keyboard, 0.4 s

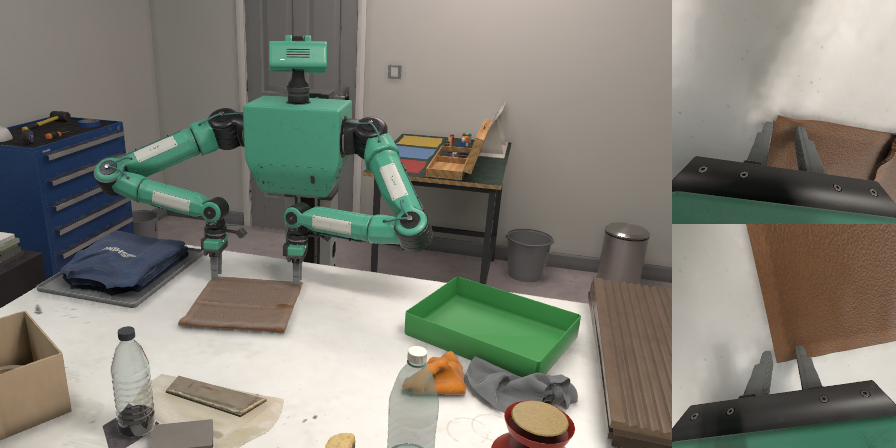R -370 862 1833, -1 100 -8, -11 -8 -99, 30. L -108 863 1798, -1 100 -7, -10 -7 -99, 30. Base. Camera 1687, 1 35 94, 100 -2 0

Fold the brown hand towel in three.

R> f5 w1 L> d1 f4 w2
